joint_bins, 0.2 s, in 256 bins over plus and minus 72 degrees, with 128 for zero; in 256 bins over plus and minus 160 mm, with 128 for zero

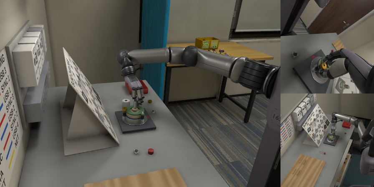R joints 107 85 68 57 -44 -102 -107, 370 -479 76, 2 13 -99, 13 98 13, 25, tips 13 20 105, 20 58 106, 5 58 105, -8 34 55. Torso joints 658. Base. Camera 872 263 546, -51 -74 -43, -83 56 4

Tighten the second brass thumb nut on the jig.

128 128 128 129 128 129 129 45 128 130 128 128 126 128 128 126 128 128 128 128 128 128 128 128
